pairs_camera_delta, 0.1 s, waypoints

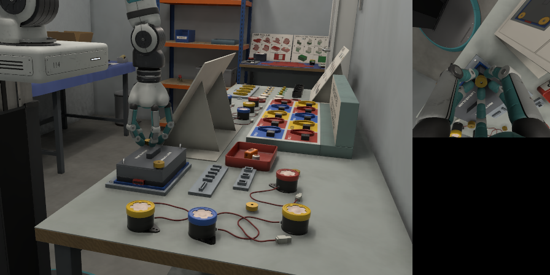R -147 3 1046, -3 96 28, 87 16 -46, 30, tips 0 -23 146, 22 -7 146, 13 19 146, -14 19 147, -22 -7 147. Base. Camera 1168, 4 -96 -28

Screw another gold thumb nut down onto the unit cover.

position x=+1 y=+0 z=-1 rotation rx=+1.2 ry=-36.8 rz=-10.7 grip=-1 thumb thumb_x=+0 thumb_y=+0 thumb_z=+0 index index_x=+1 index_y=+0 index_z=+0 middle middle_x=+0 middle_y=+0 middle_z=+0 ring ring_x=+0 ring_y=+0 ring_z=+0 little little_x=+0 little_y=+0 little_z=+0 | base forward=+0 left=+0 turn_left=+0.0
